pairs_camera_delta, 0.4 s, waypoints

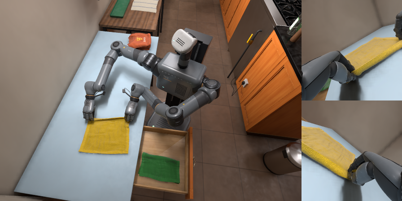R -412 123 1116, -6 79 61, -10 60 -79, 0, tips 18 48 120, 25 60 124, 6 60 124, -13 55 121. L -168 126 1119, -24 75 61, 11 -60 79, 0, tips 15 -39 125, 24 -53 126, 6 -52 126, -13 -48 121. Base. Camera 1841, 2 -54 -84

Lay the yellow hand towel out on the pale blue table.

R: position x=+0 y=-4 z=+3 grip=+9 thumb thumb_x=-1 thumb_y=-16 thumb_z=+4 index index_x=+0 index_y=+3 index_z=+0 middle middle_x=+0 middle_y=+3 middle_z=+1 ring ring_x=-1 ring_y=+8 ring_z=+0 | L: position x=+0 y=-5 z=+3 rotation rx=+0.0 ry=+0.0 rz=+0.1 grip=+4 thumb thumb_x=+2 thumb_y=+4 thumb_z=-1 index index_x=+0 index_y=-6 index_z=-1 middle middle_x=+0 middle_y=-8 middle_z=-1 ring ring_x=-1 ring_y=-11 ring_z=+0
